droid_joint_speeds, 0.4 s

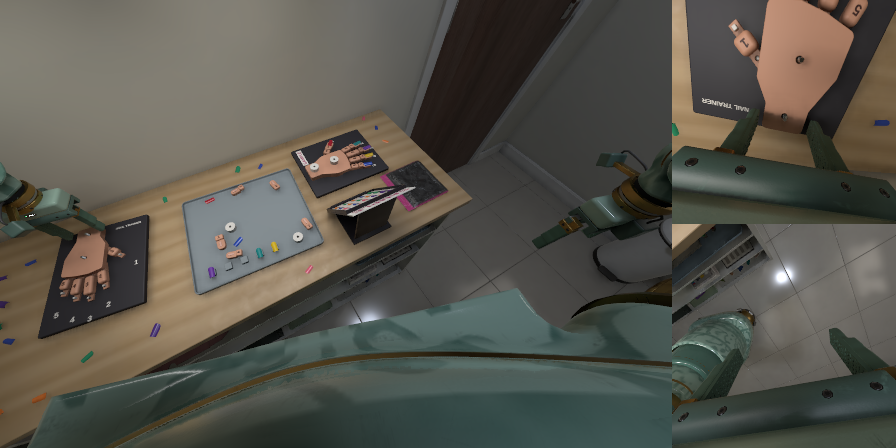R joints -47 56 57 124 115 -123 46, 236 -523 132, 0 0 -100, 0 -100 0, 110. L joints 70 54 -68 46 107 -93 27, 525 555 49, 0 0 -100, -16 99 0, 61. Torso joints 329. Base. Camera 134 -14 548, 48 -10 -87, -21 -98 0

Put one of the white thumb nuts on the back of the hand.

[0.00, 0.00, 0.00, 0.00, 0.00, 0.00, 0.00, 0.00, 0.07, 0.20, -0.21, 0.66, 0.09, -0.04, 0.52, 0.66, 0.000, 0.000, 0.000, 0.000]
